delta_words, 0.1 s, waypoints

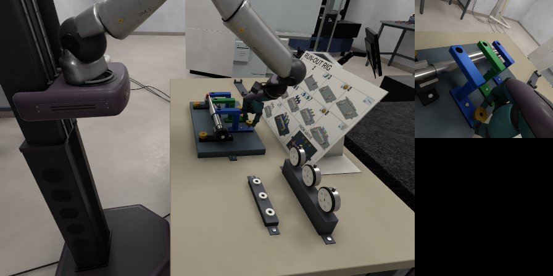R 168 407 742, -1 100 -1, -54 0 84, 11, tips 15 28 124, 15 65 125, 7 44 66, -10 40 59, -20 37 55. Base. Camera 1331, 2 55 84, 100 -4 0

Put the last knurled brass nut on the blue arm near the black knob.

R down 3 tipaway 0 close 11t501516495i502485496m500500500r500500500l501500500 B500500499
